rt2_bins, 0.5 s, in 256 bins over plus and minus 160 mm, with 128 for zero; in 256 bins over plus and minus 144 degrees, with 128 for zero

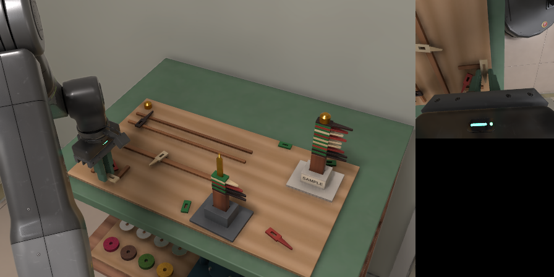R 494 208 866, 0 0 -100, -98 21 0, 16. Base. Camera -165 -300 1655, 70 26 -66, 31 -95 -4

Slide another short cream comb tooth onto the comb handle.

0 124 76 172 128 128 94 255 128 128 128
